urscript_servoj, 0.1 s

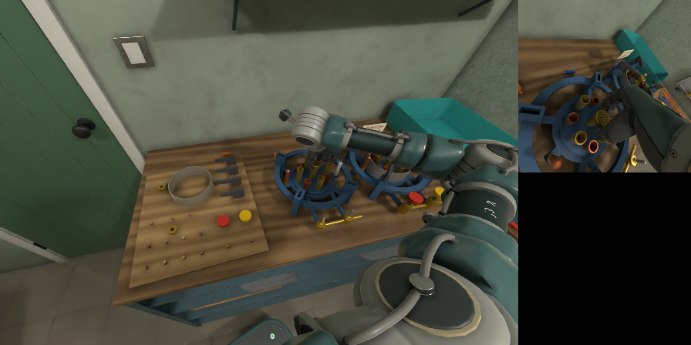R joints 56 79 -61 119 50 -106 114, 430 -418 124, 0 1 -100, 16 -99 -1, 24, tips 15 26 124, 25 65 125, 6 65 125, -10 43 56, -22 42 51. Torso joints 723. Base. Head -28 48. Camera 121 -42 583, 59 -31 -75, -47 -88 0
servoj([0.9830, 1.3841, -1.0577, 2.0716, 0.8703, -1.8494, 1.9925])
rq_move(191)
set_thumb([0.015, 0.026, 0.124])
set_index([0.025, 0.065, 0.125])
set_middle([0.006, 0.065, 0.125])
set_ring([-0.010, 0.043, 0.056])
set_little([-0.022, 0.042, 0.051])
set_torso([0.723])
set_base([0.000, 0.000, 0.0000])
set_head([-0.4879, 0.8383])

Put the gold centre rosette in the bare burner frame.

servoj([0.9719, 1.4171, -1.0610, 2.0992, 0.8518, -1.7733, 1.9024])
rq_move(190)
set_thumb([0.015, 0.025, 0.124])
set_index([0.025, 0.066, 0.125])
set_middle([0.006, 0.066, 0.125])
set_little([-0.021, 0.041, 0.051])
set_base([0.000, 0.000, 0.0004])
